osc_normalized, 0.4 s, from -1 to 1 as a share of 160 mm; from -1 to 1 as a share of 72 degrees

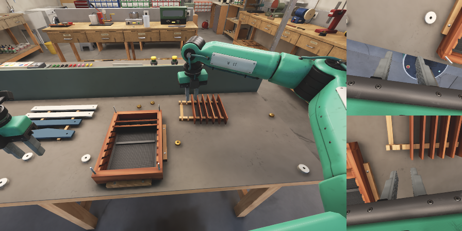R 644 -185 172, 6 -7 -100, -4 -100 6, 25. L 447 361 178, 0 -1 -100, 0 -100 1, 45. Base. Head -10 42. Camera 137 -13 543, 73 -13 -67, -17 -98 0

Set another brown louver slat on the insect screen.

[0.028, -0.089, 0.017, 0.036, 0.028, -0.076, 0.55, -0.001, -0.004, 0.002, 0.000, 0.000, 0.000, 0.18, 0.000, 0.000, 0.000, 0.000, 0.000]
